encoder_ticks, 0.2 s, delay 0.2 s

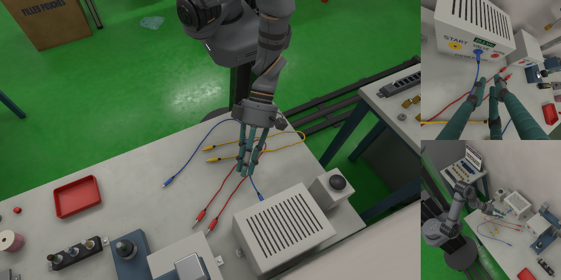R joints -40 -69 43 133 77 -53 100, 229 522 106, 48 56 -68, 45 51 73, 24. Torso joints 822. Base. Camera 425 791 815, -18 -49 -86, -92 40 -4
1588,1261,2533,3567,2927,1447,3184,24,822,0,0,2048

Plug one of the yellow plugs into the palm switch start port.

1472,1342,2550,3530,3189,1428,3156,24,822,0,0,2048
